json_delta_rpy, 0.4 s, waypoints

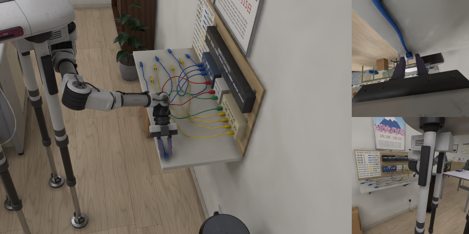R 419 -549 820, -27 -65 -71, 92 -39 1, 27. Base. Camera -211 -1331 1988, 47 55 -69, 81 -58 8

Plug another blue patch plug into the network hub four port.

{"arm": {"position": {"x": -0.1, "y": 0.1, "z": -0.2}, "rotation": {"roll": 0.2, "pitch": 0.1, "yaw": 1.0}, "grip": 0.00}}
